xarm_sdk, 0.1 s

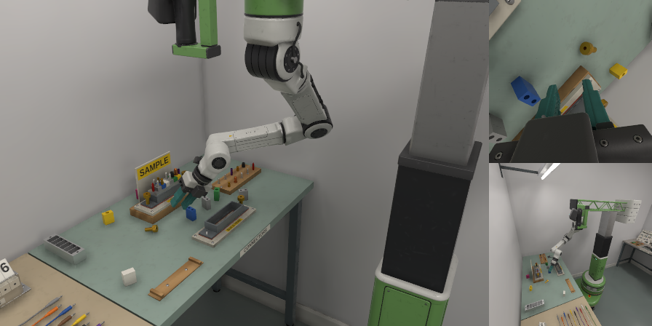R 664 16 889, 55 27 -79, 35 78 51, 34. Base. Camera -170 939 1614, 48 -77 -43, -85 -53 -1
arm.set_servo_cartesian([663.6, 16.2, 888.9, 147.1, 19.5, 143.4])
arm.set_gripper_position(305)
base.move(0.0, 0.0, 0.0)

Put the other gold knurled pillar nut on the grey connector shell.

arm.set_servo_cartesian([678.2, 36.9, 886.9, 148.3, 29.9, 154.9])
base.move(0.1, 0.0, 0.0)
